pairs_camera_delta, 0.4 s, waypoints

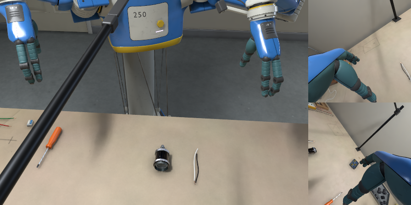R -283 -96 646, 1 71 70, 26 68 -69, 96, tips 15 -12 123, 21 106 124, 4 106 125. L 251 -65 669, 0 71 70, -27 -68 68, 96, tips 15 12 123, 21 -106 124, 4 -106 125. Base. Camera 742, 0 -71 -70

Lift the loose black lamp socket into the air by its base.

R: position x=+1 y=+8 z=+2 rotation rx=+2.8 ry=+10.2 rz=+3.0 grip=-28 thumb thumb_x=+0 thumb_y=+18 thumb_z=+1 index index_x=+0 index_y=-19 index_z=+1 middle middle_x=+0 middle_y=-19 middle_z=+0 | L: position x=-53 y=+22 z=+38 rotation rx=-3.6 ry=-8.2 rz=+8.3 grip=-17 thumb thumb_x=+0 thumb_y=-12 thumb_z=+1 index index_x=+0 index_y=+12 index_z=+1 middle middle_x=+0 middle_y=+12 middle_z=+0 | base forward=+0 left=+1 turn_left=+0.0
